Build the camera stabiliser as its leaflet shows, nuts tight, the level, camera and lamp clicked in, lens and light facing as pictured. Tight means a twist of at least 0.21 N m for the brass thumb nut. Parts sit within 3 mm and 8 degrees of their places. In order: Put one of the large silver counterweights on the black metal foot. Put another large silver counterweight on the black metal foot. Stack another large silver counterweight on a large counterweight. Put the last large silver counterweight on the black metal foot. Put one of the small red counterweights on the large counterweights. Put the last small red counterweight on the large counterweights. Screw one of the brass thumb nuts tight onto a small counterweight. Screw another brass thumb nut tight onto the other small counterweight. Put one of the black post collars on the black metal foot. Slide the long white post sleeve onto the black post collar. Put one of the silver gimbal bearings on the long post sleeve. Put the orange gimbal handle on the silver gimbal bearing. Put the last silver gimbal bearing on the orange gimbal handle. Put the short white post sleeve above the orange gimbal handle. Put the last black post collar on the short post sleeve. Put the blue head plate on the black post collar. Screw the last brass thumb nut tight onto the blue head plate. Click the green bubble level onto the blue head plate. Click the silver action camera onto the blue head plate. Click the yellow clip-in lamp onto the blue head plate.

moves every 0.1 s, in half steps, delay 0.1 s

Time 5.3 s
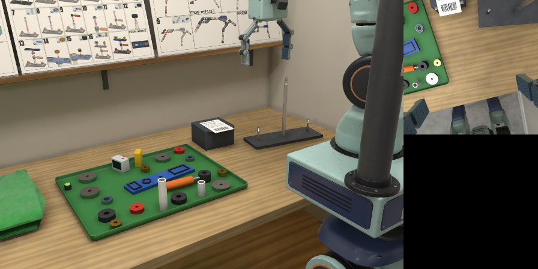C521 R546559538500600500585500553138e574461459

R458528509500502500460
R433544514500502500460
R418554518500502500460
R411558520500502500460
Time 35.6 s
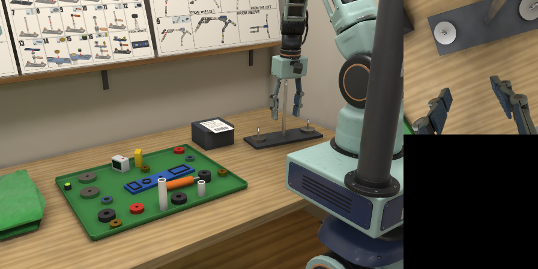C521 R561606560499600505593500536069e560477492

R401512454501500502500e457496469
R400512456
R400512458
R399512460
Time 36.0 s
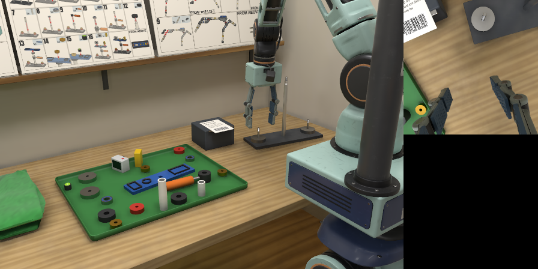C521 R539608550498600505593500536069e550476485

R399512462502498501500
R399512462
R400512465501500502500
R398510464
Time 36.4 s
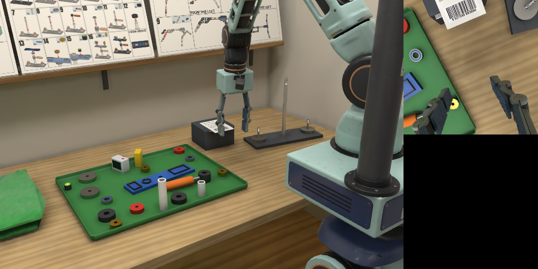C521 R517611542498600507593499536069e541479480

R396512463
R398512464
R398512464501500502500
R398512464
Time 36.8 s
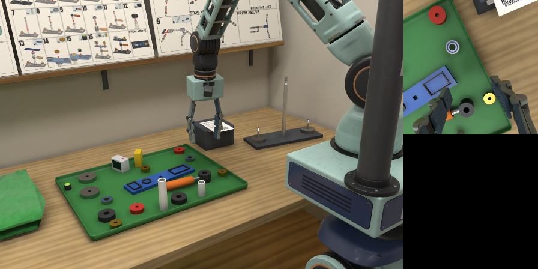C521 R494613535497600507593500536069e530484475

R400512465e451534469
R398512464502498501500e451538469
R397512462504498501500e454538472
R399510462e457540475
